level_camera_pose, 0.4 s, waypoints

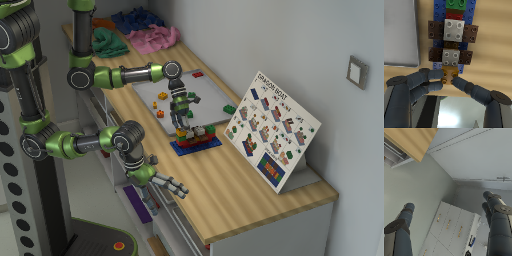R -72 1133 1281, 68 66 -31, 60 -75 -27, 126, tips 0 -75 146, 12 74 147, -12 74 147. L -43 1257 1847, 0 100 0, 41 0 -91, 15, tips 0 16 129, 12 -16 131, -12 -16 131. Base. Camera 2106, 0 56 83, 100 0 0
R482783570568566469560425473126t500500500i500500500m500500500 L489814712500600500541500409015t500500500i500500500m500500500 B500500500

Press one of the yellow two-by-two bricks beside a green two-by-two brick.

L489816712500600500541500409000t500494496i500504498m500504498
